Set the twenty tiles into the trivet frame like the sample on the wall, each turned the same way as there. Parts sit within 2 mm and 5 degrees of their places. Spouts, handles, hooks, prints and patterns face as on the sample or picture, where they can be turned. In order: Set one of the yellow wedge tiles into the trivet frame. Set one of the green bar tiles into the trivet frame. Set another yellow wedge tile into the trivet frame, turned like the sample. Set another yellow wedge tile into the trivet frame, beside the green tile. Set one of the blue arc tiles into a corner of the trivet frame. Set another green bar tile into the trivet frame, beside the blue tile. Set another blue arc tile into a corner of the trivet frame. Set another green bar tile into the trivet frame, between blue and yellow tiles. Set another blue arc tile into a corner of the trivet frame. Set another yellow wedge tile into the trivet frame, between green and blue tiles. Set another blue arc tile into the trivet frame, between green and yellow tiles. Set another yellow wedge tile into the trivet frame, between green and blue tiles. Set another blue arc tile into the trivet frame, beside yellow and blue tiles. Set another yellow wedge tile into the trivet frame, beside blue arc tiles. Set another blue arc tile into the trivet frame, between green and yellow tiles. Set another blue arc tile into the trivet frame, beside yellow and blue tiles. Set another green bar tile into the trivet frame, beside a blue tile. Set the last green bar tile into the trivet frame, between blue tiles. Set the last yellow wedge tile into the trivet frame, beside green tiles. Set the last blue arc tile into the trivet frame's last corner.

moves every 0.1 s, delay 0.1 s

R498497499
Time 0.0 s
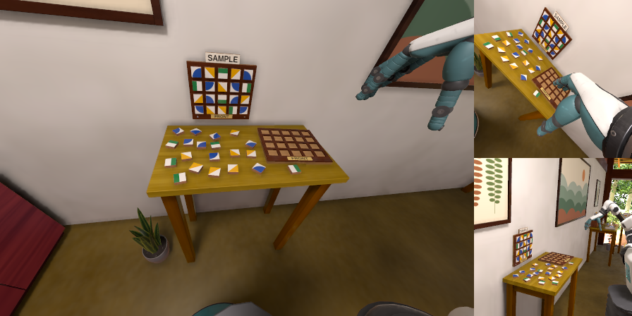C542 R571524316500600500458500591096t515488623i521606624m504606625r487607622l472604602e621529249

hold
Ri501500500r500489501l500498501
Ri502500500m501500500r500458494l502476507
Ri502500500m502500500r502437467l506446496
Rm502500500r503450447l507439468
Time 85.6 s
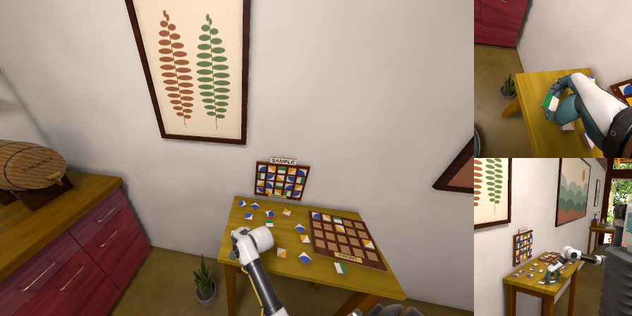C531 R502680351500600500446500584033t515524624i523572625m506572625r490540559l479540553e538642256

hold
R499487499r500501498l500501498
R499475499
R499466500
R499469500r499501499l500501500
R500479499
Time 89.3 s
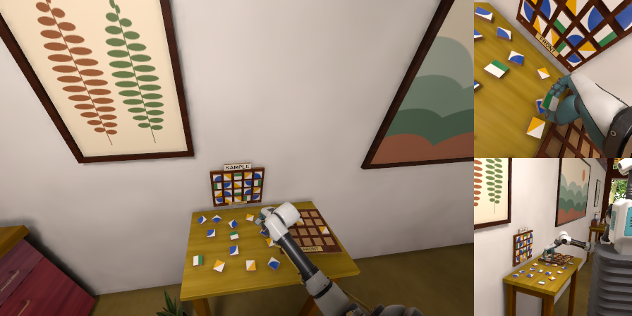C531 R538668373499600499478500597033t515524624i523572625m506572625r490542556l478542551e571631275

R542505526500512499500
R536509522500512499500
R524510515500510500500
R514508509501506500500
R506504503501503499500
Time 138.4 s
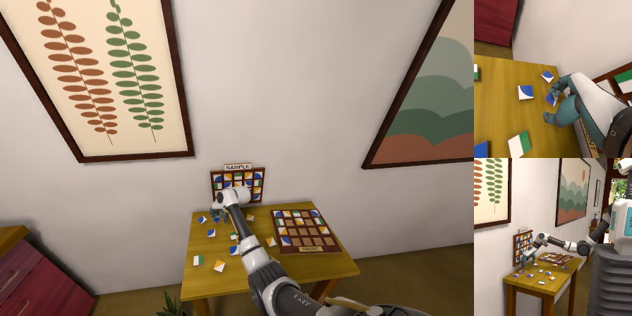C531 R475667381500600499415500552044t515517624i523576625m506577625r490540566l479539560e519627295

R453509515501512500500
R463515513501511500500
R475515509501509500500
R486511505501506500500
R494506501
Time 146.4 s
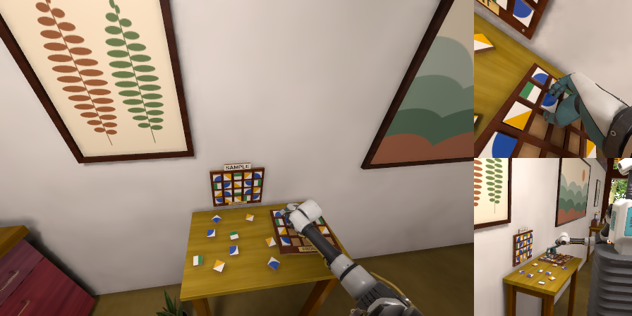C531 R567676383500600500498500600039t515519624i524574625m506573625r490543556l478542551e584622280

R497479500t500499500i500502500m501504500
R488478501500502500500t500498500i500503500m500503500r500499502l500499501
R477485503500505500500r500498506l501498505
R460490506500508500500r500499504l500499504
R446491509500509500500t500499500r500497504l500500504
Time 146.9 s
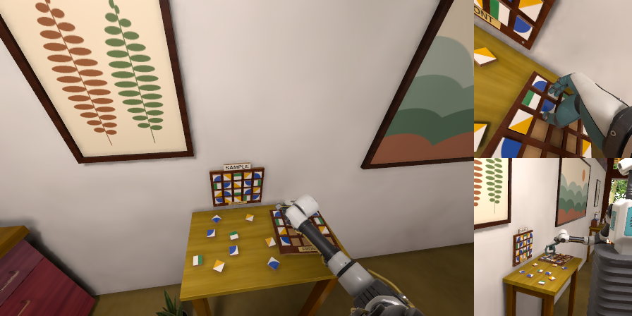C531 R561669385500600500502500600043t515518624i524576625m507577625r490542559l478540554e583622281

R439495510500509500500r500498504l501499504
R439498511500509500500l501499504
R440500510500509500500l501499503
R441502510500509500500r500500502
R447509508500509500500
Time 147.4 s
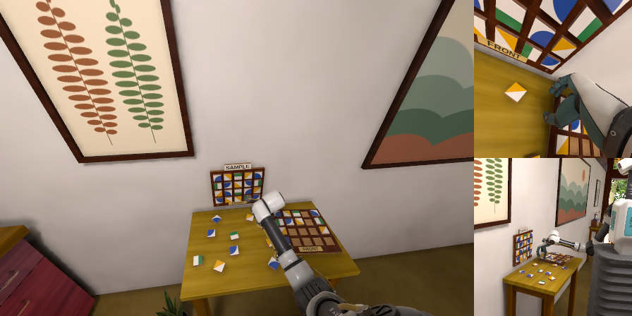C531 R533668390500600500518500598044t515517624i524577625m507577625r490540564l479539559e551633288

R457515506500508499500r500501501
R471515504500506499500r500501501
R483510502501504500500
R493505500
hold
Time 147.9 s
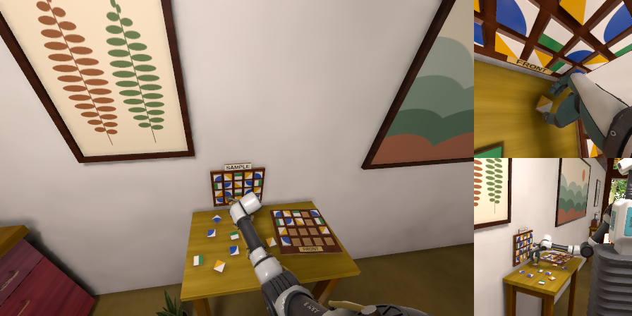C531 R517674392500600500528500596044t515517624i524577625m507577625r490540566l479539559e530631291

hold
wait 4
R501498498
hold
hold
hold
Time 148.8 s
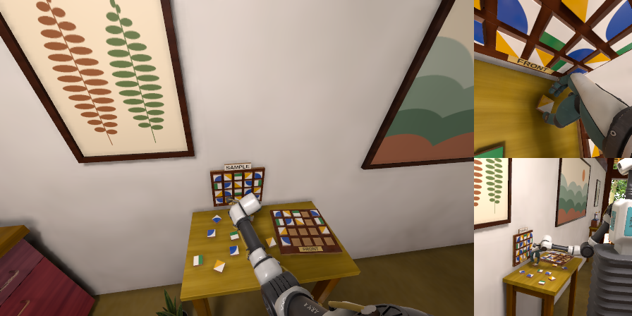C531 R517674392500600500528500596044t515517624i524577625m507577625r490540566l479539559e529632290

R499505499
R499512499t500501500
R499512499t501505500i500497500m500498500r500500499
R500507499t500504500i500495500m500496500r499500500
R500503499t500504500i500495500m500495500r499500500
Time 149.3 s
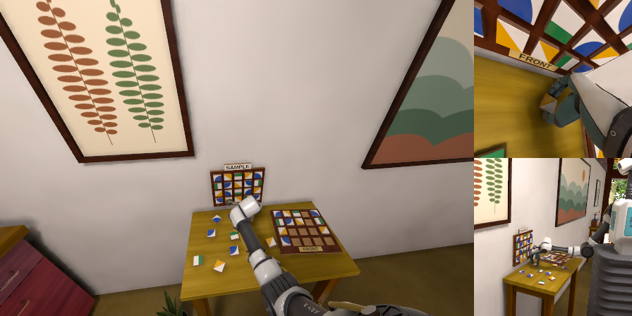C531 R517679392500600500528500596039t515520624i524574625m506575625r490540566l479539559e529632290

Rt500504500i500495500m500496500r500500501
Ri500499500m500496500
Rt500502500i500498500m500499500
Rt500507499i499496499m500497499r500500498l500500498
Rt501513497i499493498m500495498r500500497
Rt501513497m499494498r500500497l501500497
Rt501514497i500492498m499493498r500500497
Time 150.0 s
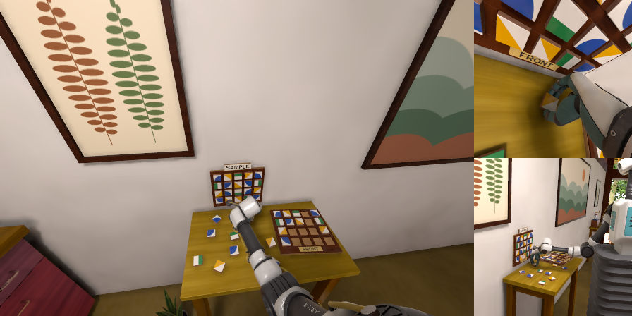C531 R517679392500600500528500596033t515523624i523571625m506571625r490540563l479539557e529632290

Rr500500497l501501497
R499493499r500500497
R499482498i499492499r500500497l500500498
R504475499500499500500r500500497l500500498
R513474500500497500500
R528478501500495500500
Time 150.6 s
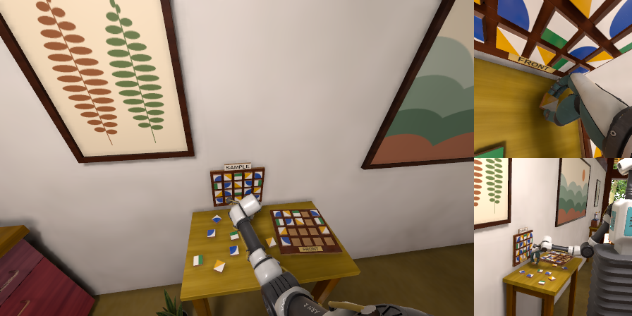C531 R518674392500600500528500596033t515523624i524571625m506571625r490540559l479540554e530632290

R544481502500494500500r500501498l500501499
R555486502500494500500
R559492502500494500500
R560496502500494500500r499501499l500501499
R560498503500494500500
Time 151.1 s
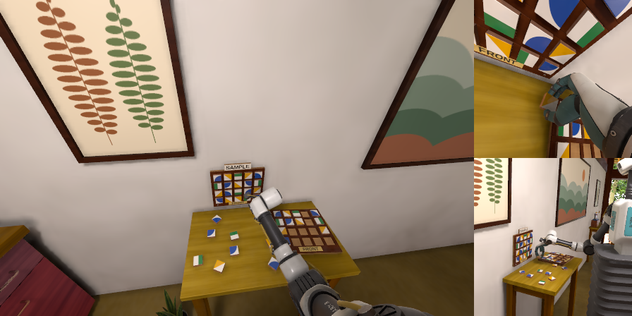C531 R542667394500600500518500598033t515523624i524570626m506571625r490541557l478541552e556629291

R561497503500493500500
R561497503500494500500r500502499
R561498503500494500500
R561499502500494500500
R557502502501494500500
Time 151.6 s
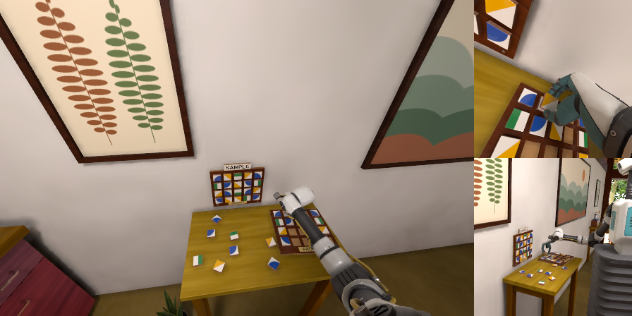C531 R569667396500600499508501600033t515523624i524570626m506571625r490543556l478542551e576621291

R550507502501494500500
R538510501500495500500
R525509501500496499500
R512505500
R504501500
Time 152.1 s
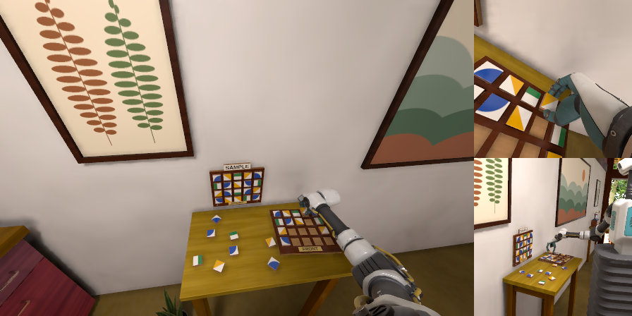C531 R591671397500600499499501600033t515523624i524570626m506571625r490543556l478542551e585612293

hold
hold
hold
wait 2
R498499499
hold
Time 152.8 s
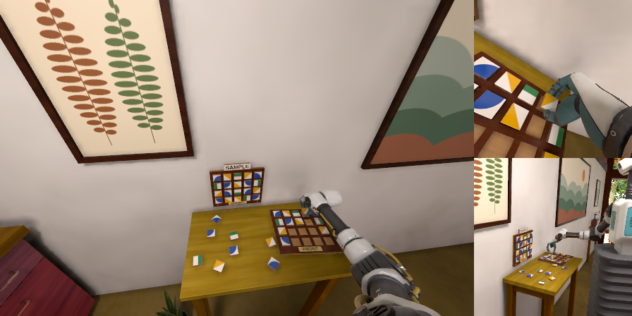C531 R593672397500600500498500600033t515523624i524570626m506571625r490543556l478542551e585612294

hold
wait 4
R499502499
R499507499
R499509499
R499506499t500511498i499494499m500496499
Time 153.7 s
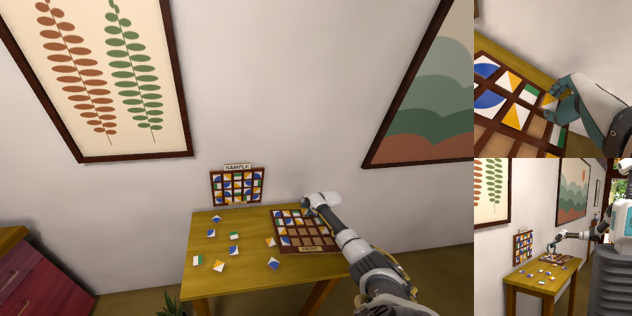C531 R592674397500600500498500600033t515523624i524570626m506571625r490543556l478542551e583613294

Rt500504500i500498500m500498500
R499498499t500499500i500501500m500501500
Rt500497500i500503500m500503500
Ri500503500m500503500
hold
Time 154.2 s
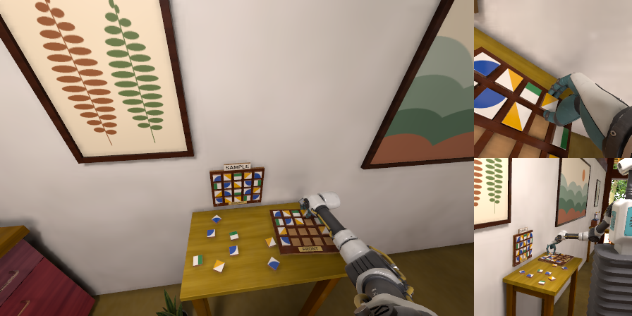C531 R592676397500600500498500600037t515521624i524572626m506573625r490543556l478542551e583613295

Ri500502500r500498502l500499502
Rr500499504l501497503
R499492498r500497504l501498505
R499482498r500499506
R494477498500498500500t501498500i500502500m500502500r500500504
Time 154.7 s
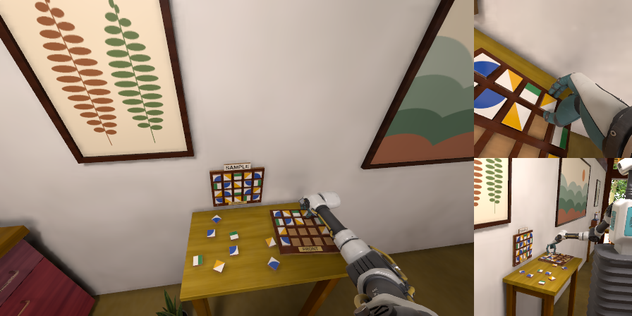C531 R593674397500600500498500600040t514519624i524575626m506574625r490540560l479539555e583613294

R484481497500494500500r500500504l500500502
R469488495500491500500t500498500m500502500
R455490495500490500500r500500502l500500502
R447493494500490500500r500500502
R443496493500489501500l501500502
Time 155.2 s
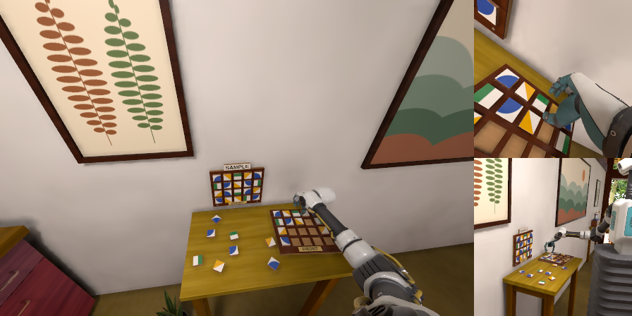C531 R577667396500600500485500599044t515517624i524577626m506577625r490540565l478539558e584614291

R442498493500489501500
R443498494500489500500
R443498494500489500500
R442498494500489500500
R443499493500489500500
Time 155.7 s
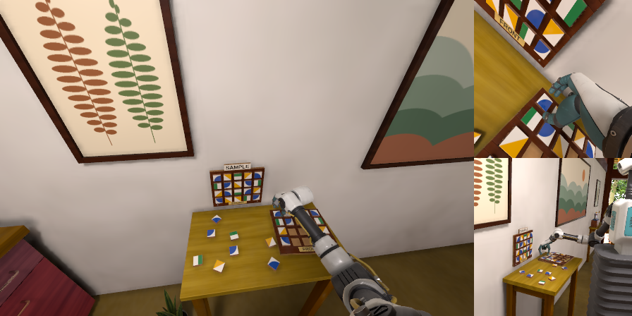C531 R552667393500600500468500595044t515517624i524577626m506577625r490540566l479539560e575622291

R443498493500489500500
R443498493500489500500
R443498494500489500500
R443499494500489500500
R443499493500489500500
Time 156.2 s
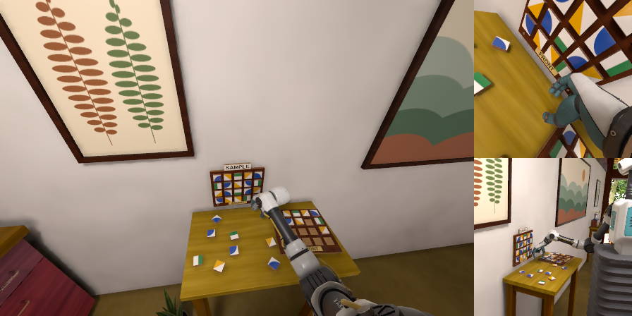C531 R524667390500600500451500587044t515517624i524577626m506577625r490540566l479539560e555629292

R443499493500489500500
R443498493500489501500
R443498493500489501500
R444500493500489500500
R447503493500489500500
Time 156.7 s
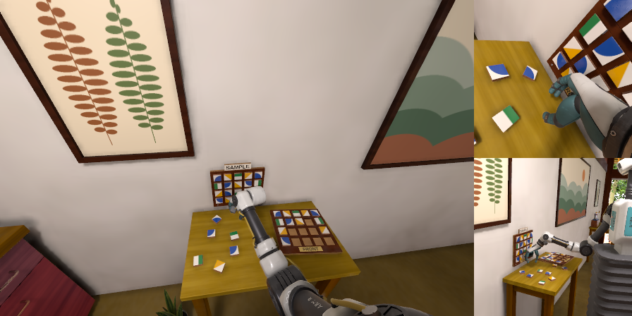C531 R496667387500600500435500576044t515517624i524577626m506577625r490540566l479539560e534630294

R453508494500489500500
R464510495501490500500
R476509496501493500500
R488505497500496500500
hold
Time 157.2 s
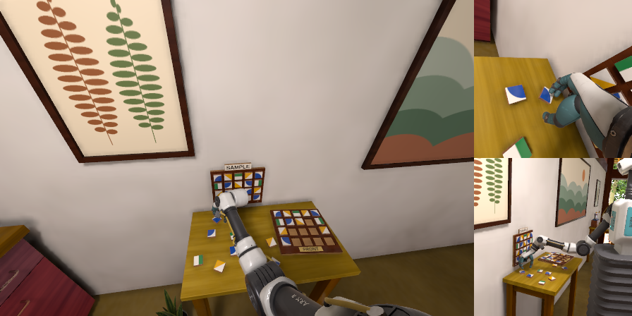C531 R478672385500600500424500565044t515517624i524577626m506577625r490540566l479539560e519627295

R499499499
hold
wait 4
R501498499
hold
hold
